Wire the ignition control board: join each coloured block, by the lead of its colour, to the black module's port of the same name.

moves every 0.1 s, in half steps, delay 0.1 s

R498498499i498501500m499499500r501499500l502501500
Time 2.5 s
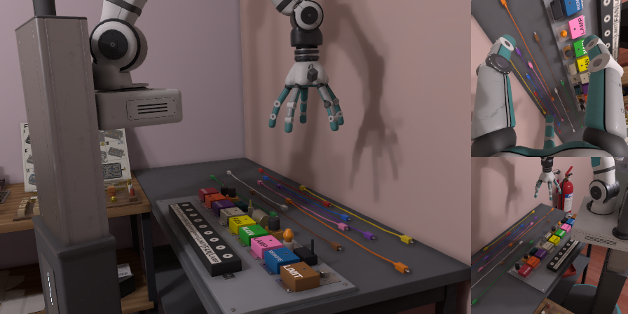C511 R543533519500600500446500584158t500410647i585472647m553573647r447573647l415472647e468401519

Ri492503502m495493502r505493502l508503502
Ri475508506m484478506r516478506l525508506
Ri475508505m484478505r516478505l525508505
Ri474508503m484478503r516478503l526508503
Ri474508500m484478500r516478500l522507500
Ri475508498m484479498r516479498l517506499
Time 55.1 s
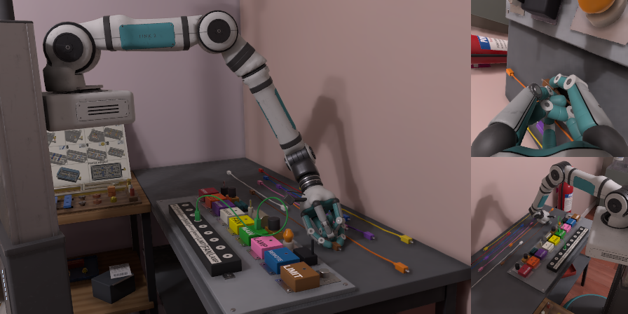C511 R556606504521572434538557573016t500511630i511496646m487482587r490512648l513508612e489475538

Ri489506492r514483486
Ri489508492r514485488
R498498499r513488489
Ri488509491r513488490
Ri487509491
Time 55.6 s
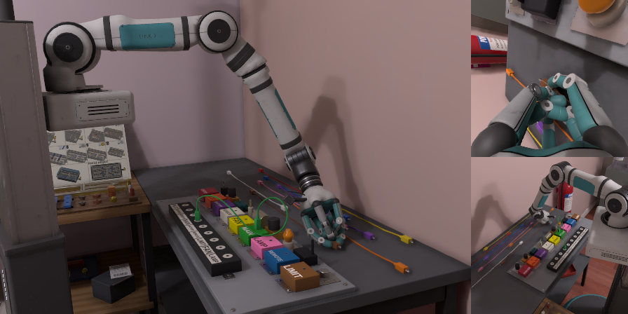C511 R556606504521572434538557573014t500511631i511494645m487482587r491508646l513508612e489475538

hold
hold
R498484499
R496466499
R496444499501500498500
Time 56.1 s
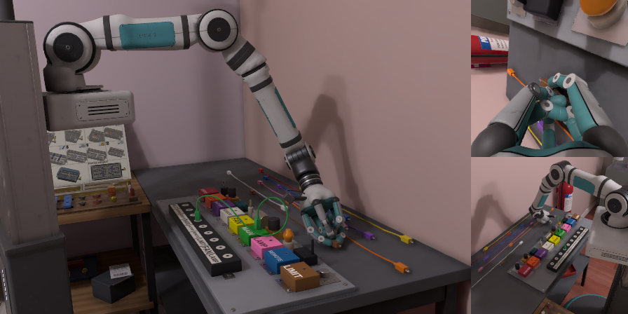C511 R556604504522572434538557573014t500511631i511494645m487482587r491508646l513508612e489474538

R492426499506498496500
R490408498514496493500
R484396496523494490500
R470400494532492489500
R454410492539492490500
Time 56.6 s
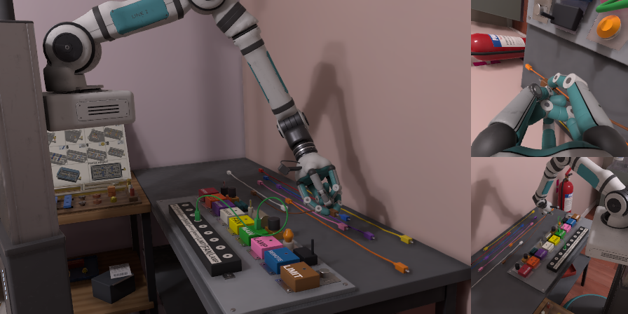C511 R554582504529578444538544581014t500511631i511494645m487482587r491508646l513508612e484450534

R433426490545492490500
R410442488551496492500
R390460488557500497500
R382476487560506500500
R382488487559510504500
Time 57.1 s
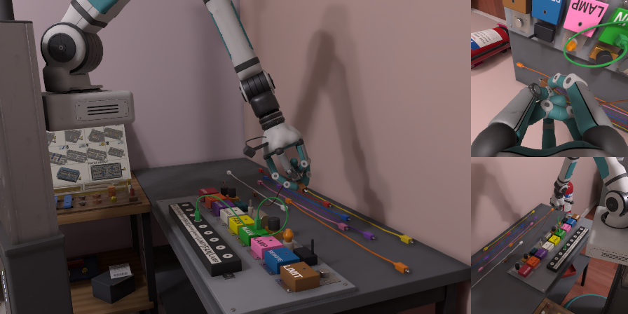C511 R532566502536592485537501593014t500511631i511494645m487482587r491508646l513508612e465420519

R387498487558514506500
R388504490559518509500
R394506490559520509500
R403506489559522509500
R409508490556524510500
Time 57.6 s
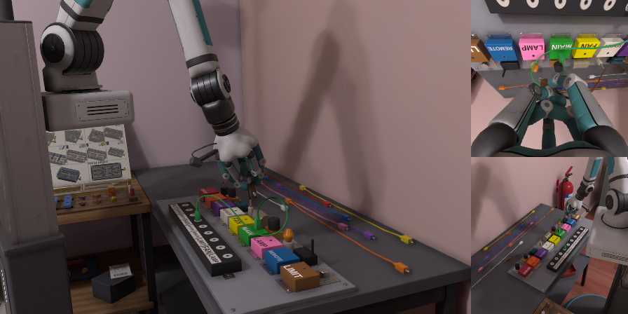C511 R503565501532590529551457575014t500511631i511494645m487482587r491508646l513508612e452413501

R416512490556526512500
R419516491554526511500
R428532493552524510500
R442556494550522509500
R463574496544516509500
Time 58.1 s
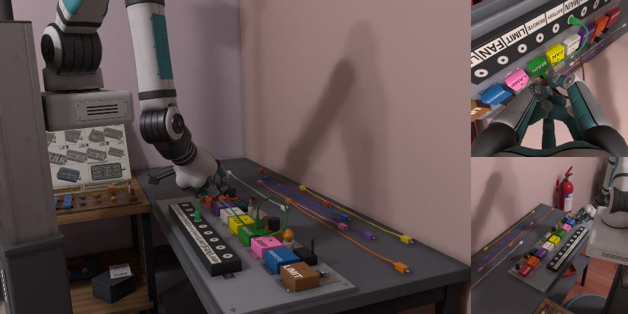C511 R482570499536570562569436532014t500511631i511494645m487482587r491508646l513508612e448424476

R483580500527508507500
R496570500513502505500
R499552502506500502500
R499532502502500501500
hold
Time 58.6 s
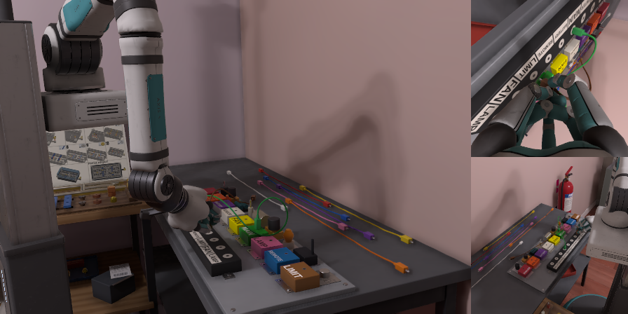C511 R479588499537558573574434515014t500511631i511494645m487482586r491508646l513508612e451449460

R500502500
hold
hold
hold
R501500503
R503504503496500500500
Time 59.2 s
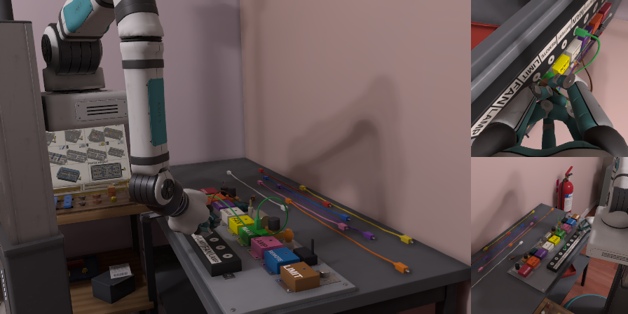C511 R479589499536558573574434516014t500511631i511494645m487482586r491508646l513508612e452451459

R502508505494500500500
R502508505494500500500
R504508506496500500500
R507506505
R507504505
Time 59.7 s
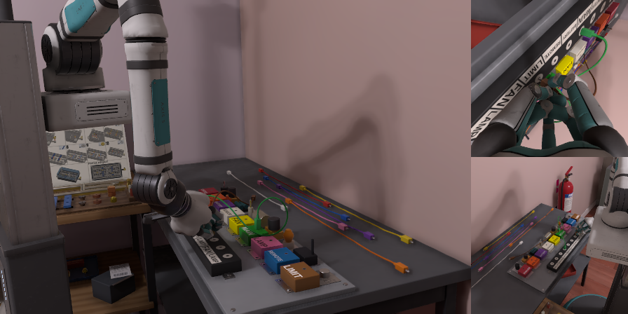C511 R480591500536561570574435519014t500511631i511494645m487482586r491508646l514508612e454451460

R507504505
R503504503
R497506501498500499500
R497506501490500504500
R499506502478500513500
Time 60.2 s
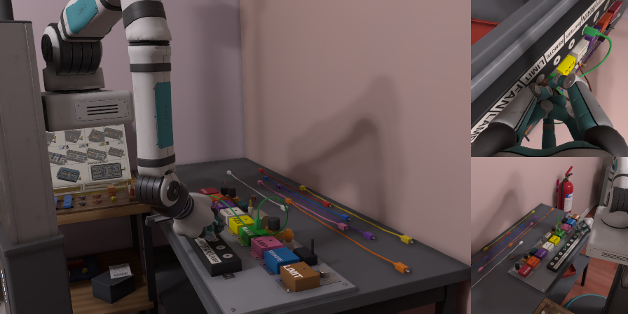C511 R481593500536562569574435519014t500511630i511494645m487482586r492508646l514508612e455452461

R500508504470500516500
R499508504467500517500
R499510504467500517500
R499512504469500518500
R499512504469500518500
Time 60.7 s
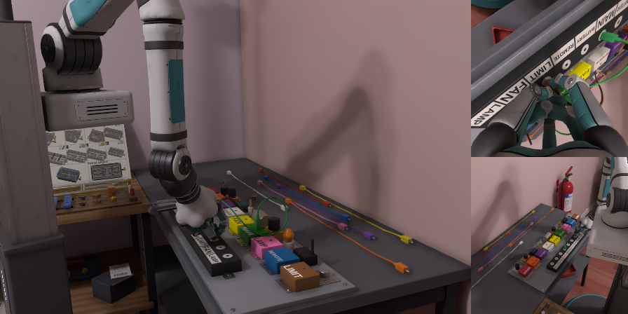C511 R481595500526582550582453534015t500512630i513496645m487482586r493510646l514508612e460442471

R499512502470500516500
R497516503476500512500
R497520501486500509500
R500500500507500499500
hold
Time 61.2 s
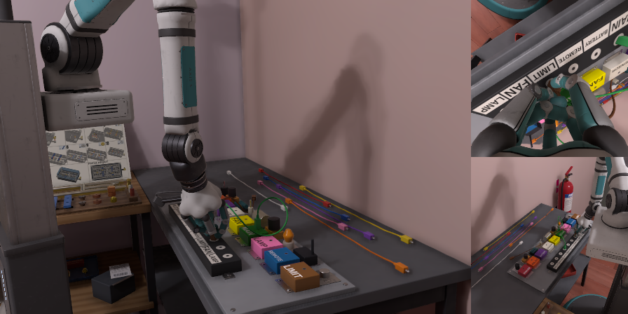C511 R481595499519592535585467541016t500513629i514497646m486482586r493511647l514509611e464436482

hold
hold
hold
hold
R500502504
R501502507
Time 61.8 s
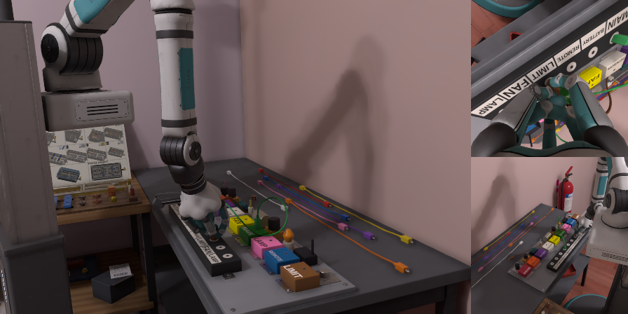C511 R481595499520590539585464539015t500512629i514496646m487482586r493509646l514508612e463437479

R500500504
R499496504
R499496502
hold
hold
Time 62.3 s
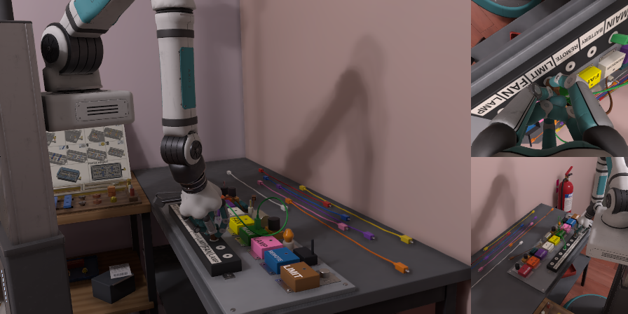C511 R482594500520590539585464539014t500512630i514495646m487482586r493508646l514508612e463436480

Ri502500498r499502498
Ri510497500r494509500
R497498501i511497499
Ri511497499r493510500
Ri502500501r498504501
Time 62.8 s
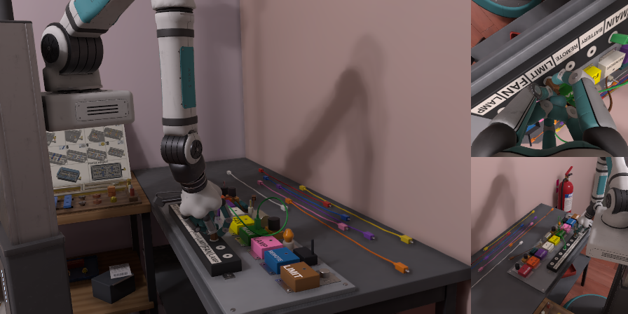C511 R482594500520590539585464539019t500511630i522492645m487482586r488515646l514508612e463436480

Ri497501502r501500501
Ri495502502
hold
hold
hold
hold
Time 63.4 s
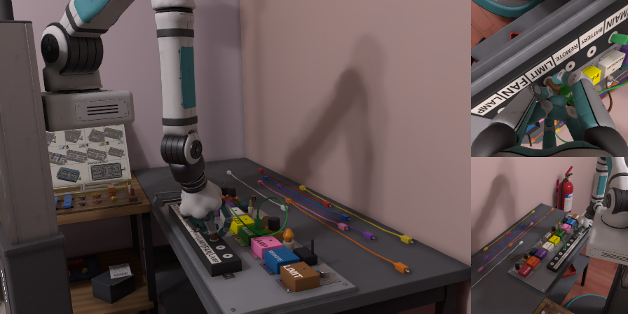C511 R482594500520590539585464539020t500511631i520493647m487482586r488516646l514508612e463436480

R495484496499502497500
R493468491497504497500
R495446485496508494500
R501430486494510493500t500507492
R523412501488514493500
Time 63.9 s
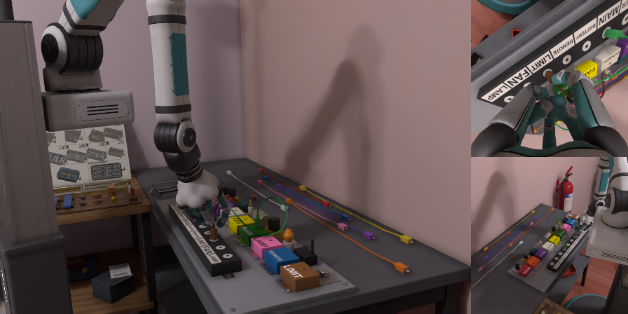C511 R481586497524590536585462536020t500511631i520493647m487482586r488516646l514508612e458430481

R545408527485522494500
R553428562489534500500
R552454585493542506500t500507492
R550474600496550509500
R546482605500556511500
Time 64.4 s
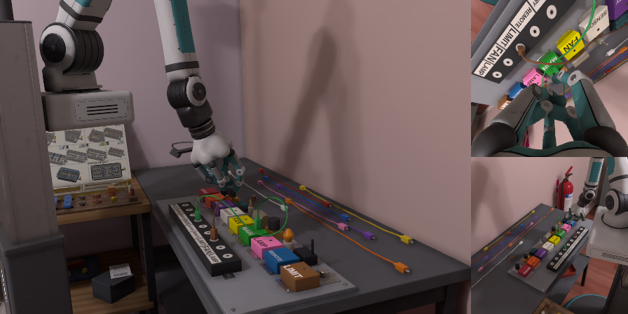C511 R493568510532593518593466514020t500511630i520493647m487482586r488516646l514508612e451411504

R540488600502558512500
R536490594505558509500t500506493
R528494576506548507500
R517496550507534505500
R510500530506522502500
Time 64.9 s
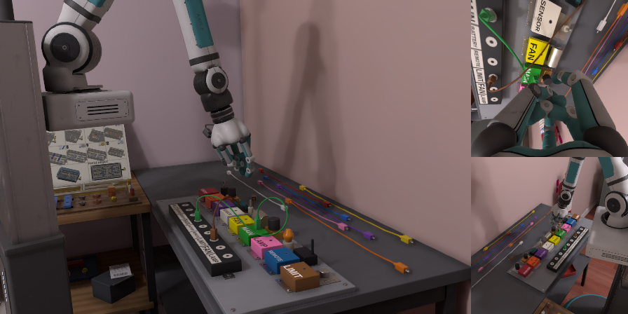C511 R503566534528596505591475468020t500511631i520493647m487482586r488516646l514508612e452409527

R506500522506518502500t500507492
R506500522504518501500
R508498523504518501500
R507498525504516501500
R507500526506516502500
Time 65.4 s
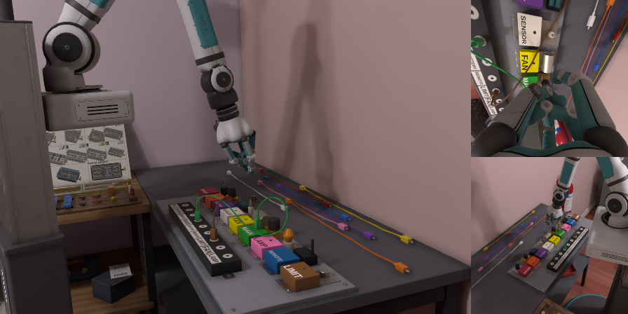C511 R505565541527596504585478451020t500511630i520493647m487482586r488516646l514508612e453410532

R506500524505518504500t500507492
R506500524505520504500
R507498525506520502500
R507498525506520502500
R506498524506518502500t500506493
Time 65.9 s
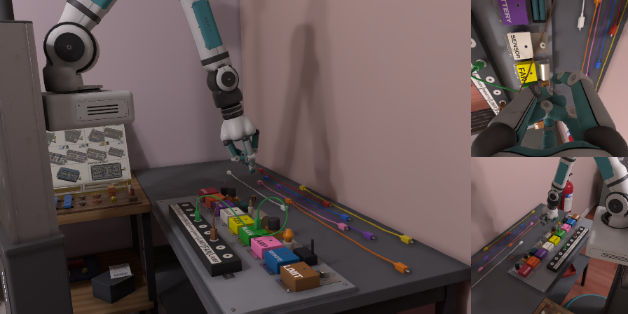C511 R508565548525597504575483436020t500511631i520493647m487482586r488516646l514508612e453411536

R508500529507524505500
R516500547514540508500
R522500563519554512500
R523498567521558513500t500507492
R522498565522558515500
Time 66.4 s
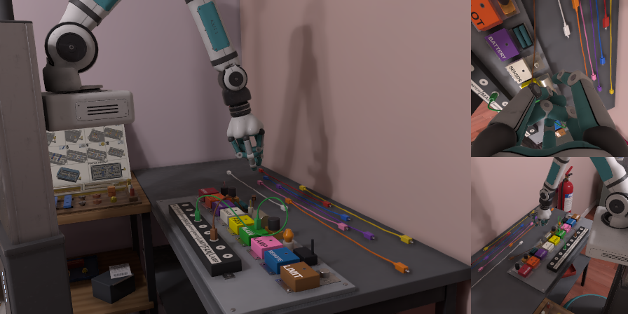C511 R512566560519598507549497413019t500511631i520493647m487482586r488516646l514508612e455413541

R520500562526556517500
R520502562526556517500
R519502559526556517500
R518502557527554519500t500507492
R518504557528552522500
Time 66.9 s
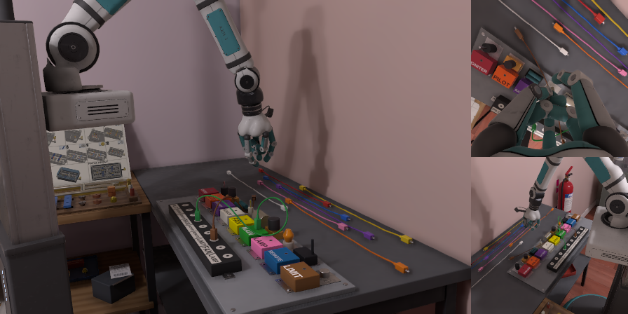C511 R517566578511597521496521402020t500511630i520493647m487482586r488516646l514508612e459418546

R517506559530552523500
R515508564529552525500
R507520563528550526500t500506493
R490548556524546531500
R475568540518538531500
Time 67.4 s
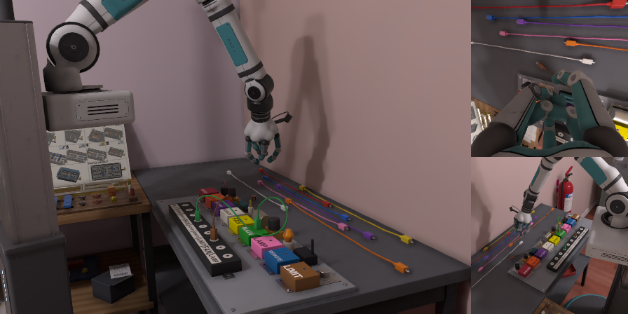C511 R520571595503591541446536424020t500511631i520493647m487482586r488516646l514508612e466426549

R468574520510524523500
R471566503503510514500t500507492
R480550501499502508500
R491532505
R497514503500498500500
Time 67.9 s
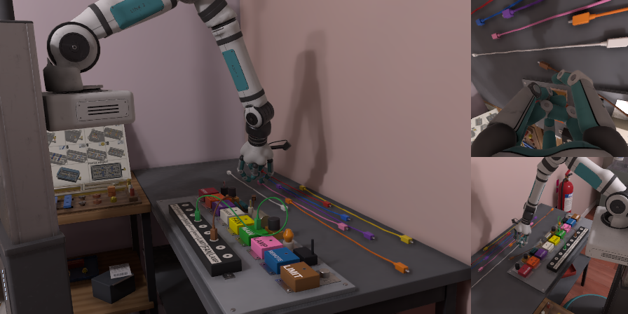C511 R514587600495589546430529435020t500511631i520493647m487482586r488516646l514508612e474440554

hold
R499498497t500507492
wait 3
R501498498t500506493
hold
R499498497
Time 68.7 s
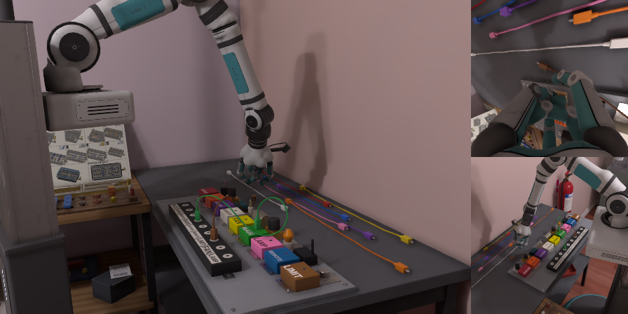C511 R514589601495589546431530435020t500511631i520493647m487482586r488516646l514508612e475442554

Rt500507492
R499498497
R499500497502500501500
R499510508506500500500
R498524521513500499500
R494542536524498499500
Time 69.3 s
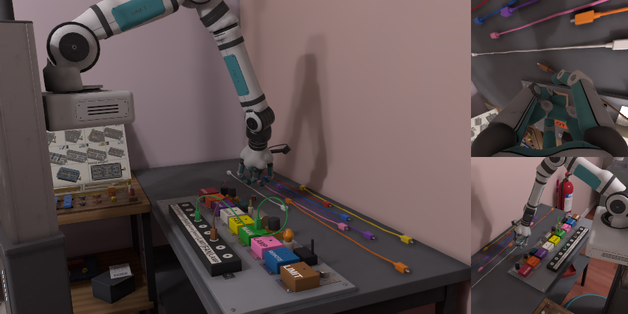C511 R514590602495587549430532435020t500511630i520493647m487482586r488516646l514508612e475443554

R495556545531498497500t500507492
R496556542527500496500
R498550532519500497500
R499536519512500498500
R498522510t500506493
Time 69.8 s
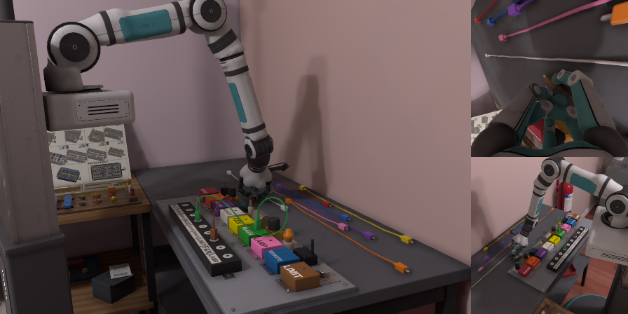C511 R513604613495576565432545442020t500511631i520493647m487482586r488516646l514508612e481460557

R499508502
Ri501501500
R498500499t500507492i503502501
Ri504504502
Rr504495500
Ri500502501r510486493
Ri484507492r511485492
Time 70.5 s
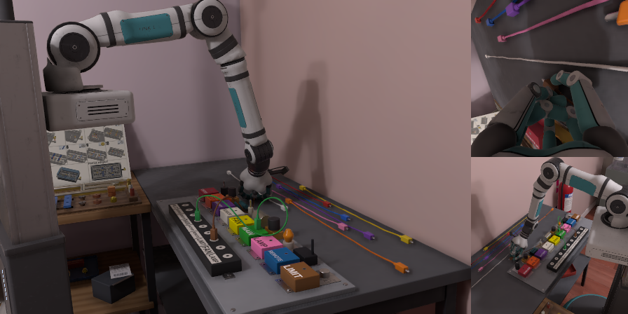C511 R514605614496575566432547443019t500511631i518493646m487482586r488516647l514508612e482464558

Ri483507491r511485490
Rt500507492r512486489
Ri487506493r514487488
hold
Rr514490489
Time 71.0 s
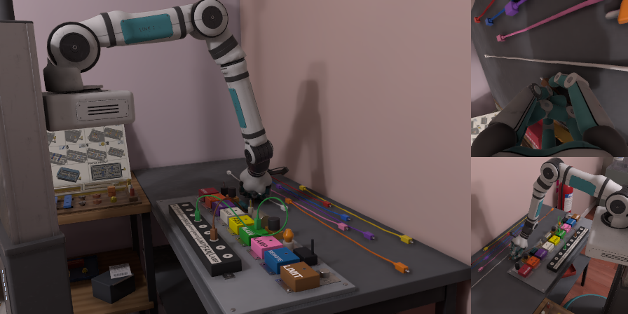C511 R513606614496575566432546443013t500511630i513494645m487482586r491506644l514508612e482464558

Ri486507491r514490490
Rt500507493
hold
hold
R499482497
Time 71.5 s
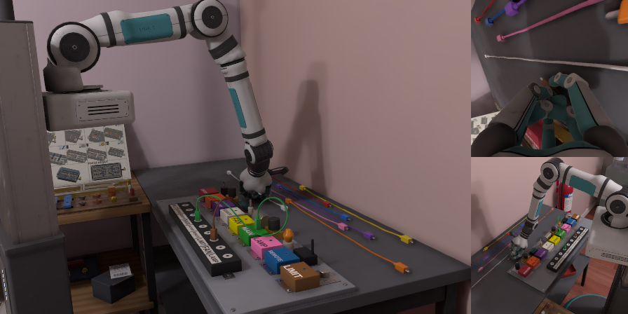C511 R513606614496575566432546443013t500511631i513494646m487482586r492506644l514508612e482464558

R499464497501500498500
R499442497500500496500
R498422499499498493500
R499398497496494488500
R500386489492490482500
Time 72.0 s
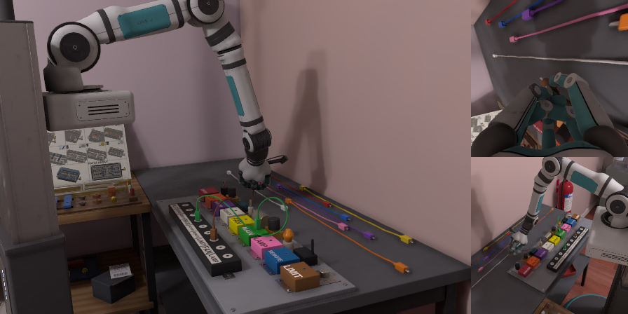C511 R513594613498575566433548443013t500511631i513494646m487482586r492506644l514508612e479453557

R502396458483490478500
R503418422475494477500
R507442395469494475500
R510460383465492475500
R510474379460492475500
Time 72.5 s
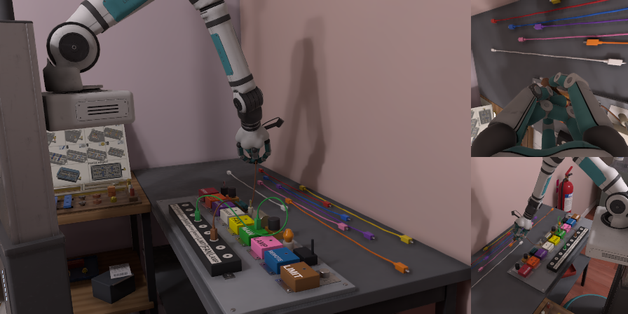C511 R515571599510585552448549430013t500511631i513494646m487482586r492506644l514508612e466426550

R508482378458492475500
R509488376458492477500
R510492377457490478500
R511494375458490481500
R509498374457492483500
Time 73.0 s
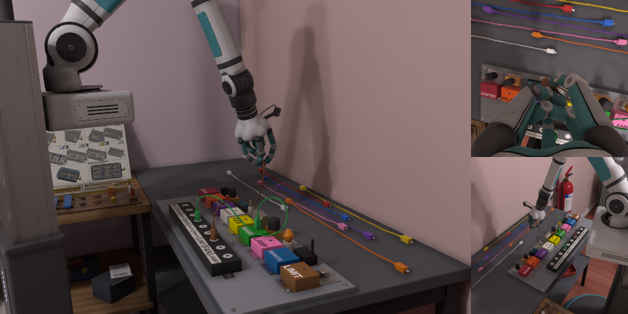C511 R518566566527594521464530412013t500511631i513494646m487482586r491506644l514508612e458415541

R507502376455492484500
R507502376454492486500
R507502374455492488500
R507504374456492491500
R509506374456492491500
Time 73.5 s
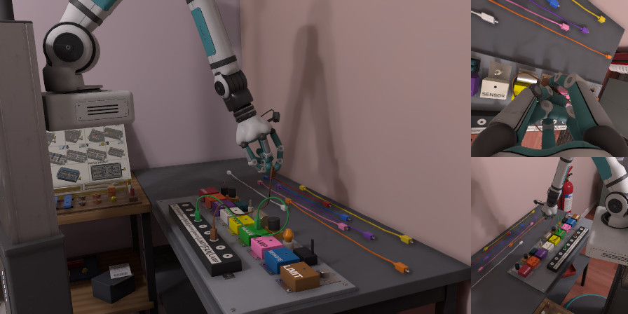C511 R522565532540591487473498404013t500512631i513494646m487482586r492506644l514508612e458414534

R511506375456492491500
R511506375455494493500
R511506375457496496500
R509508376457496496500
R509510376458498496500
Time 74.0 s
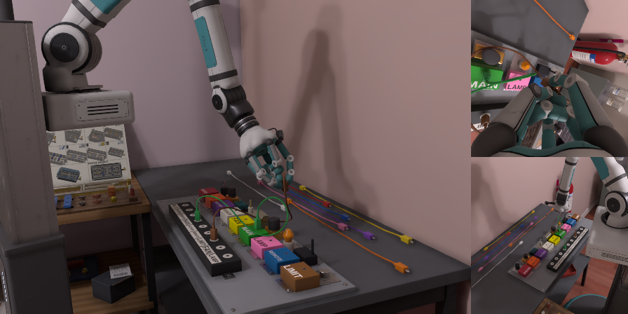C511 R525566499547577457479463410013t500511631i513494646m487482586r491506644l514508612e465420525

R509514374465502497500
R510520377469506496500
R509542392477506499500
R506564414483506500500
R502578451490504503500
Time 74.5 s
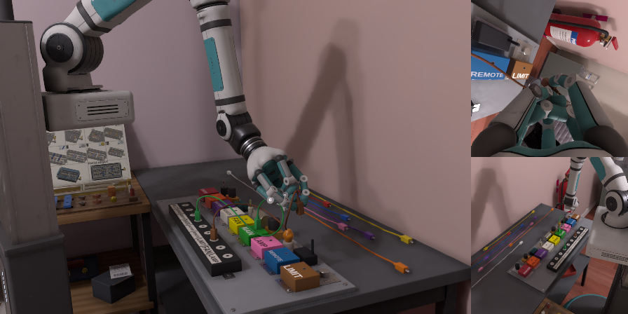C511 R528570467548560436476438425013t500511631i513494646m487482586r491505644l514508612e475434511

R498580484498502506500
R496566499
R496544500501500503500
R498522499
hold
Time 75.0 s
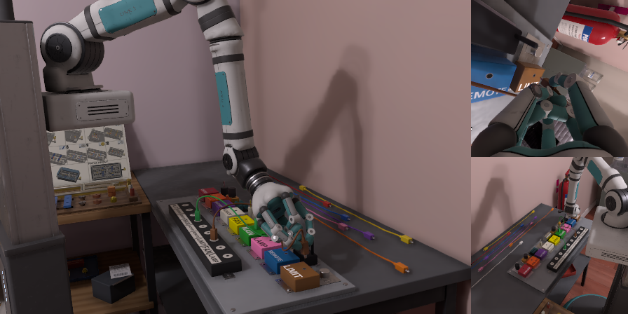C511 R529588460544559433477435428013t500511631i513494646m487482586r491505644l514508612e482451507

R497500501
hold
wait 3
R496498500
hold
hold
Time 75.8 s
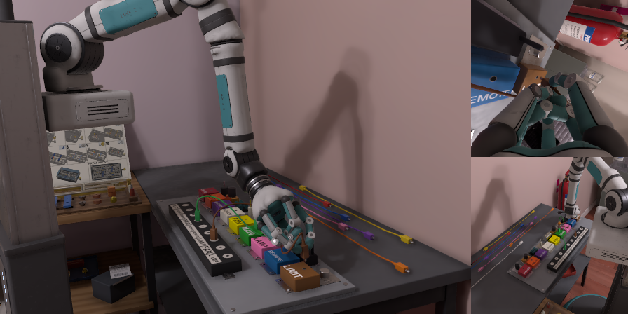C511 R529589460544560433477435427013t500511631i513494646m487482586r491505644l514508612e483452506

hold
R498498499499500502500
R498502499498500506500
R498506499498500510500
R499508497499500514500
R498506495
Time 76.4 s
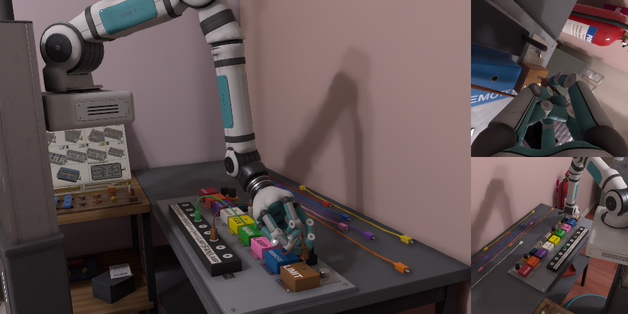C511 R529590460542561432480433428013t500511631i513494646m487482586r491505644l514508612e483452507

R497504492
R497504490
R497502490
R497504497
R497504501
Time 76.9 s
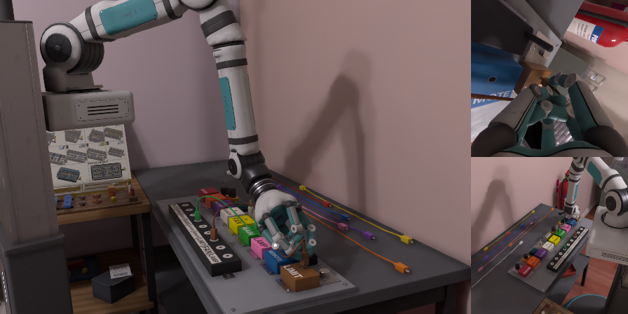C511 R529592458539562432483432428013t500512631i513494646m487482586r491505644l514508612e483453506

R497506501510500506500
R496508499523500513500
R496508499527500517500
R498508499529500518500
R498510499532500517500
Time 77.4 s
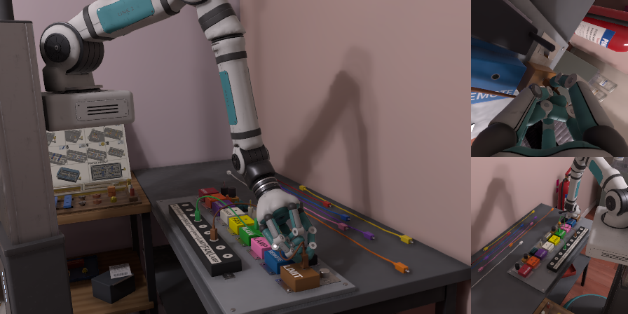C511 R528594458534573440488440421013t500512631i514496646m487482586r492506644l514508612e481450503

R498512499532500517500
R496510499528500516500
R496512499525500514500
R498514499523500513500
R498518499518500509500
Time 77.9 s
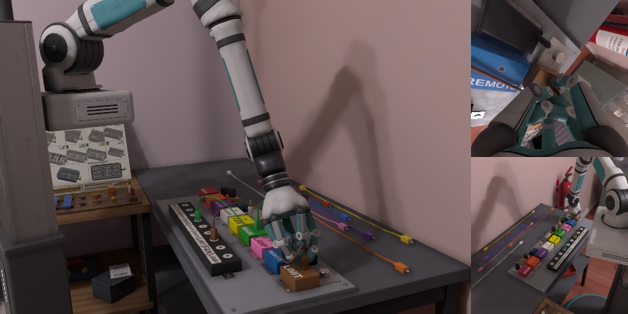C511 R528595459522589460494460408014t500512629i516498646m487482586r493506644l514509612e477445497

R498522499511500504500
R500500500498500499500
hold
R500502500
hold
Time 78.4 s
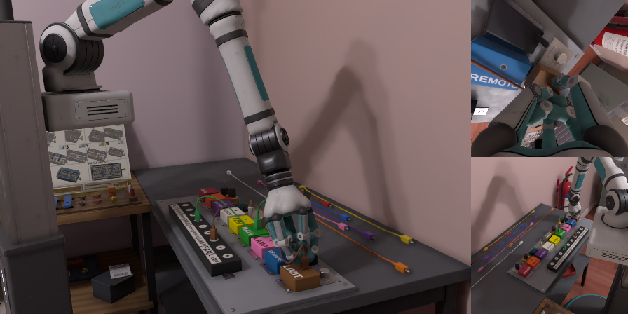C511 R528595459520591464495465407014t500512629i516498646m487482586r493506644l514509612e476445496

hold
hold
R501504496
R503504493
R501500496
R502498501
